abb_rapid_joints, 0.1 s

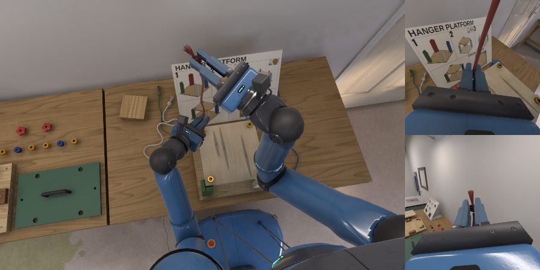R joints -36 40 135 8 -75 164, 503 129 1474, 71 68 17, 64 -73 26, 14. L joints 8 2 136 45 -87 148, 512 118 1129, 65 -62 -44, -69 -72 0, 8. Torso joints 717. Base. Camera 175 172 1940, 33 -5 -94, -16 -99 -1
T_ROB_R: MoveAbsJ [-36.2,39.5,135.0,7.8,-75.0,163.9], vmax, fine, tool0;
T_ROB_R: g_MoveTo 14.4;
T_ROB_L: MoveAbsJ [8.2,1.5,135.7,45.1,-86.9,147.6], vmax, fine, tool0;
T_ROB_L: g_MoveTo 8.4;
Set_torso [717.1];
Set_base [0.0,0.0,0.0];

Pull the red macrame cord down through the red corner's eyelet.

T_ROB_R: MoveAbsJ [-36.0,32.7,135.9,8.6,-69.1,164.0], vmax, fine, tool0;
T_ROB_R: g_MoveTo 10.9;
T_ROB_L: MoveAbsJ [8.2,-2.6,132.1,45.7,-81.5,142.1], vmax, fine, tool0;
T_ROB_L: g_MoveTo 0.0;
Set_base [0.0,0.1,0.0];
